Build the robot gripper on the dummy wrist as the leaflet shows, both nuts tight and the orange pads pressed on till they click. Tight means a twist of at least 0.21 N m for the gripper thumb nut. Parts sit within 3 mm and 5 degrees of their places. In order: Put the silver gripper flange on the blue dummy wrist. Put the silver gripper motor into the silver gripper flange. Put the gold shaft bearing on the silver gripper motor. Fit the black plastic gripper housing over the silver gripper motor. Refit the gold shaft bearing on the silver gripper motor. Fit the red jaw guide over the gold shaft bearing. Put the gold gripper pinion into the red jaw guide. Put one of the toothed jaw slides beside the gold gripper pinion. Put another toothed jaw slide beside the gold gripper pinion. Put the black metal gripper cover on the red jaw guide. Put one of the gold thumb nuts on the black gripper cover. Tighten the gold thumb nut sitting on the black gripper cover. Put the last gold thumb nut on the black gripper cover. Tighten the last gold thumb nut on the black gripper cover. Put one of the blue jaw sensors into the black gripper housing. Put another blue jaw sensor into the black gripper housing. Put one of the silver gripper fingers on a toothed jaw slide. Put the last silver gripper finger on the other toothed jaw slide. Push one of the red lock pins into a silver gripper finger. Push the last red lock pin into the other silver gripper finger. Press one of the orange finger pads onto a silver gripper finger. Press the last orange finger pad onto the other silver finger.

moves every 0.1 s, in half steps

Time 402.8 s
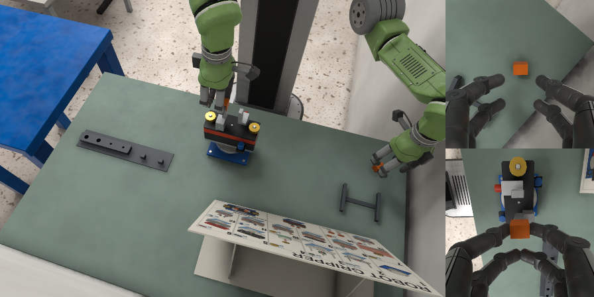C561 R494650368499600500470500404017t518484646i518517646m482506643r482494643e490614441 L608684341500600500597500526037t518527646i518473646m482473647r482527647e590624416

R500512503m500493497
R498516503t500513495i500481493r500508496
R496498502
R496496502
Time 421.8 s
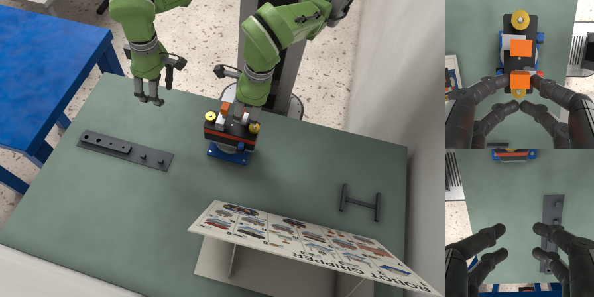C561 R457653377500600500470500405033t518475647i518524646m482524646r482476646e478616447 L513655363493600504529498596022t518519647i518481647m482492643r482508643e560619419

Lt500506500i500493500m500488502r500511502
Lt500505500i500495500m500487503r500513503
L502486501t500503500m500488503r500512503
L502466501m500492502r500508502
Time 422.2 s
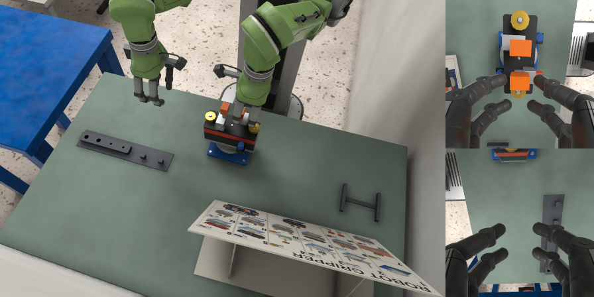C561 R457653377500600500470500405033t518475647i518524646m482524646r482476646e478616447 L512654363493600504530498596032t518524647i518476647m482481646r482520646e560618419

L512462501500520500500
L528478499500554497500
L541492499498578499500
L547500498498588499500m500499500r500501500
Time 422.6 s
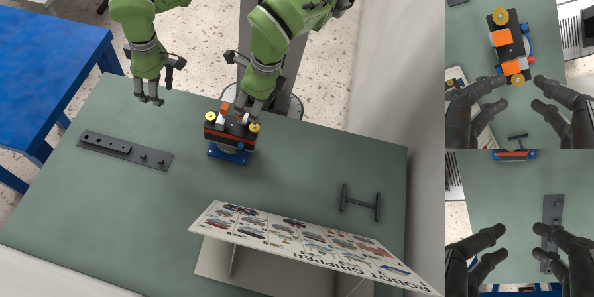C561 R457653377500600500470500405033t518475647i518524646m482524646r482476646e478616447 L518649362495600505561499579033t518524647i518476647m482477647r482524647e562612419

L547504498498594499500
L547504498497596498500
L547504498497596498500
L548504500497594500500
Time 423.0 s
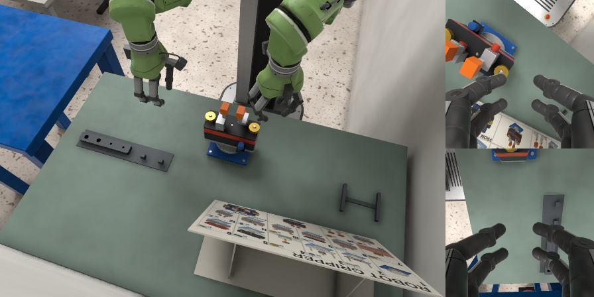C561 R457653377500600500470500405033t518475647i518524646m482524646r482476646e478616447 L528650362500600505598499519033t518524647i518476647m482476647r482524647e566608423

L548504500497594500500
L547504498497594500500
L547504498497596500500
L548504500497596500500
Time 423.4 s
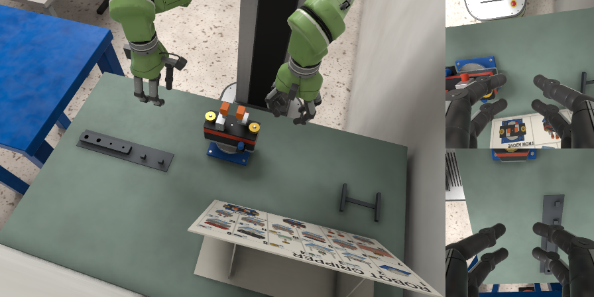C561 R457653377500600500470500405033t518475647i518524646m482524646r482476646e478616447 L539651361501600502586500449033t518524647i518476647m482476647r482524647e571606427

L548502500499594502500
L547504498499594502500e517498514
L547504498499592502500e514504511
L544502499499586502500e512506507
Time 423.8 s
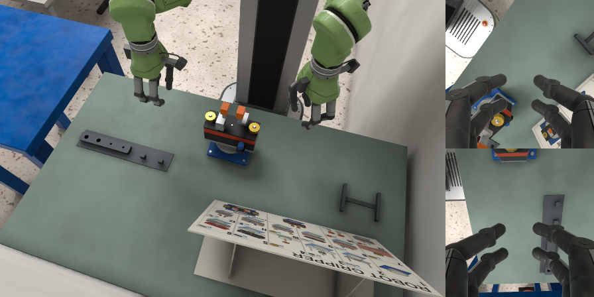C561 R457653377500600500470500405033t518475647i518524646m482524646r482476646e478616447 L549652361500600500531500405033t518524647i518476647m482476647r482524647e575605431

L534502499500570500500e509504505
L524502501500550500500e504504501
L514500501500530500500e503504500
L506500502500512500500e501502498
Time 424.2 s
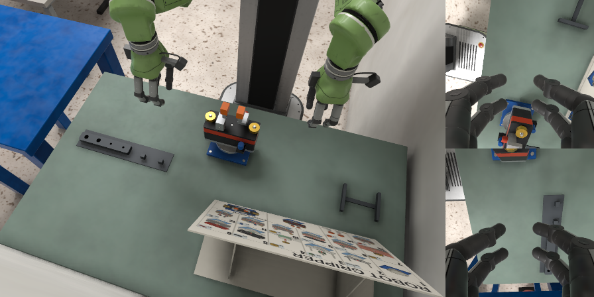C561 R457653377500600500470500405033t518475647i518524646m482524646r482476646e478616447 L555652360499600500491500400033t518524647i518476647m482476647r482524647e577606432

hold
hold
L487500513499486502500t500505500i500495500m500494500r500506500
L472504526499470504500t500511500i500489500m500489500r500511500
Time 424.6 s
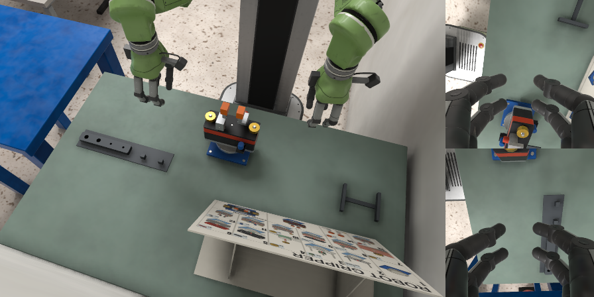C561 R457653377500600500470500405033t518475647i518524646m482524646r482476646e478616447 L554652361499600500494500400034t518525647i518475647m482475647r482525647e577607433

L452506542499454507500t500516500i500484500m500484500r500516500
L435510554500438510500t500514500i500485500m500486500r500514500
L424512562497426510500i500490500
L419512568496418512500
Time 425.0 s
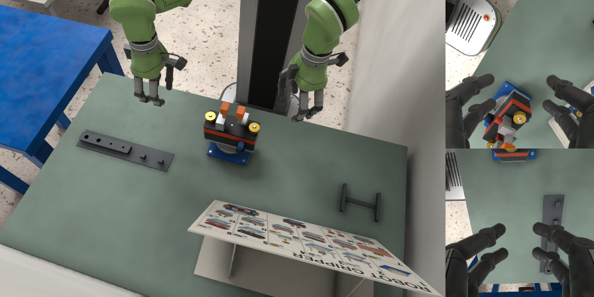C561 R457653377500600500470500405033t518475647i518524646m482524646r482476646e478616447 L540655371494600496538499407067t518542647i518459647m482459647r482541647e577614440

L416512572493416512500
L417512570493418512500m500499500
L422512564493424509500
L431510556494434508500
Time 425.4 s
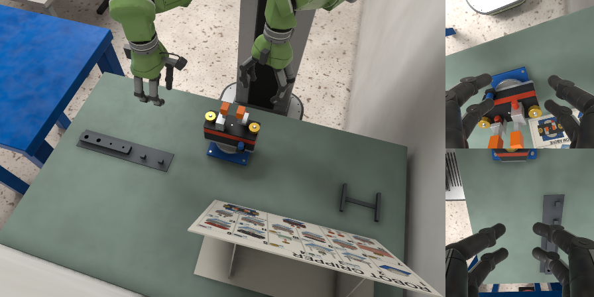C561 R457653377500600500470500405033t518475647i518524646m482524646r482476646e478616447 L522657386492599485585499447069t518543647i518457647m482458647r482542647e578622446

L448506543495450506500
L466504527496468505500
L485502513499484502500
hold
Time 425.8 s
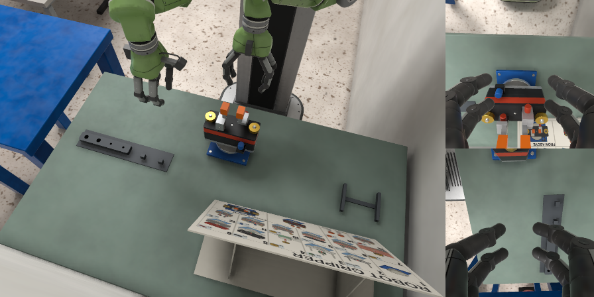C561 R457653377500600500470500405033t518475647i518524646m482524646r482476646e478616447 L514659392495598480596499472069t518543647i518457647m482458647r482542647e576625446

L500498503
hold
L502500501499500502500t500497500i500503500m500503500r500497500
L504506495496500502500t500495500i500505500m500505500r500495500
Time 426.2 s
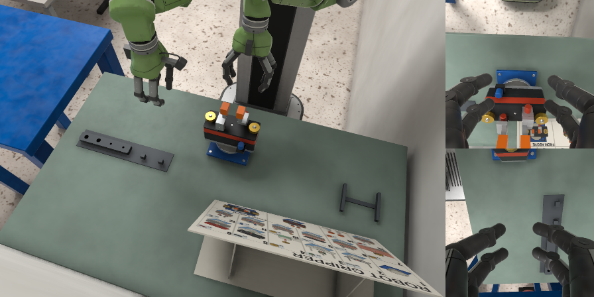C561 R457653377500600500470500405033t518475647i518524646m482524646r482476646e478616447 L513659392494598479596500472067t518542647i518458647m482458647r482541647e576625446

L504514488493500502500
L505518484489500504500t500495500i500505500m500505500r500495500
L504520482488502506500t500495500i500505500m500505500r500495500
L506524479486502505500t500495500i500505500m500505500r500495500
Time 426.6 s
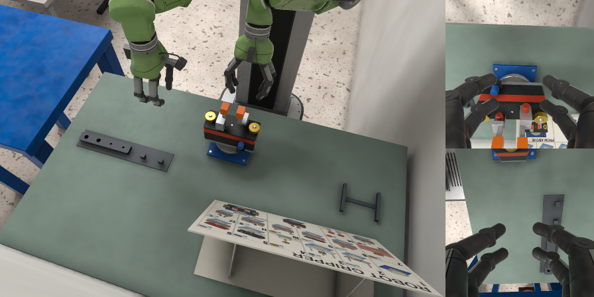C561 R457653377500600500470500405033t518475647i518524646m482524646r482476646e478616447 L514663388491596472596500471055t518535647i518464647m482464647r482536647e579627447

L507526478484500505500t500495500i500505500m500505500r500495500
L506524479484500505500t500495500i500505500m500505500r500495500
L505522484488500503500t500495500i500505500m500505500r500495500
L505516486490500503500t500494500i500505500m500506500r500495500
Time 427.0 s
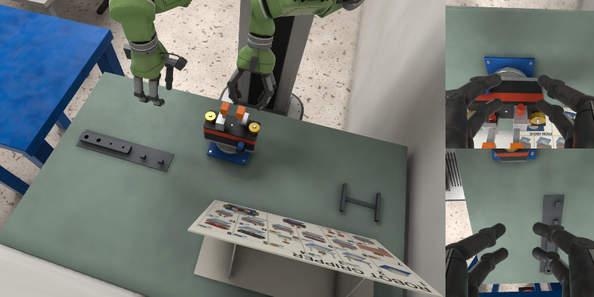C561 R457653377500600500470500405033t518475647i518524646m482524646r482476646e478616447 L515668383489592462596500471044t518529647i518469647m482470647r482530647e582630450

L503512490492500504500t500494500i500506500m500506500r500495500
L502508494t500494500i500506500m500506500r500495500
Lt500494500i500506500m500506500r500495500
Lt500494500i500506500m500506500r500495500
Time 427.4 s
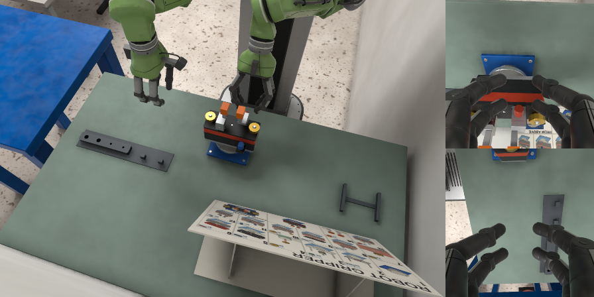C561 R457653377500600500470500405033t518475647i518524646m482524646r482476646e478616447 L515670381488591460596500471029t518522647i518476647m482477647r482524647e583631451

L502498504t500494500i500506500m500506500r500495500
Lt500494500i500506500m500506500r500495500
Lt500494500i500506500m500506500r500495500
Lt500494500i500506500m500506500r500495500
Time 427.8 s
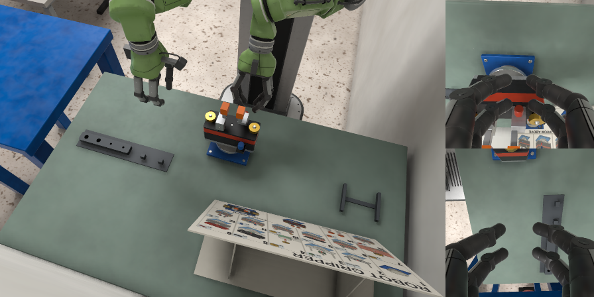C561 R457653377500600500470500405033t518475647i518524646m482524646r482476646e478616447 L515670381488591460596500471015t518514647i518483647m482484647r482519647e584631451

Lt500494500i500506500m500506500r500495500
Lt500494500i500506500m500506500r500495500
Lt500494500i500506500m500506500r500495500
Lt500494500i500506500m500506500r500495500
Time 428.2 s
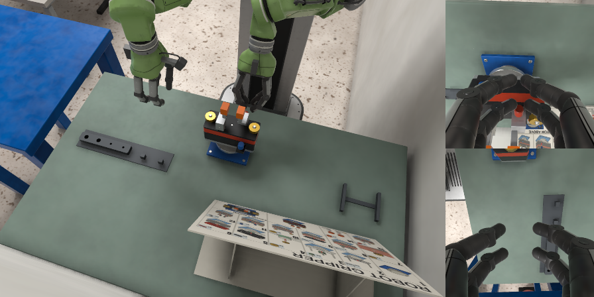C561 R457653377500600500470500405033t518475647i518524646m482524646r482476646e478616447 L515670381488591460596500471001t518507647i518489647m482490647r482513647e584631451

Li500506500m500506500r500495500
Li500506500r500494500
L500500497i500505499m500503499r500494499
L499500494r500494500
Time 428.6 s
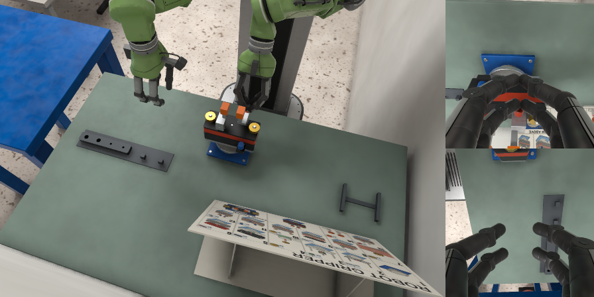C561 R457653377500600500470500405033t518475647i518524646m482524646r482476646e478616447 L515670381488591460596500471000t518506648i518492648m482494647r482508647e583631451

L499500494t500494497i500509496m500508497r500494497
L500498497t500489494i500517491m500516492r500487493
L500498497t500485492i500523488m500522489r500481489
L498498496t500479488i500530481m500529482r500473483
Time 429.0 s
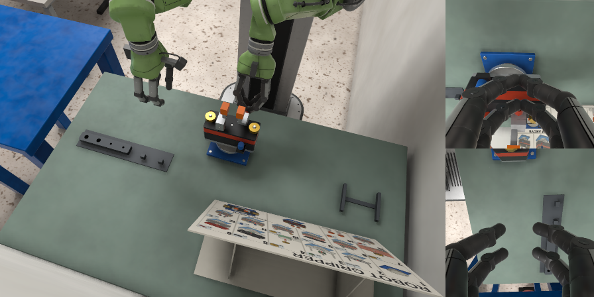C561 R457653377500600500470500405033t518475647i518524646m482524646r482476646e478616447 L515670380488591460596500471000t518504647i518494647m482496646r482507646e583631450

L500500497t500477486i500534478m500532479r500470480
Lt500478487i500532479m500530480r500471482
hold
Lt500478487i500533479m500530480r500471482
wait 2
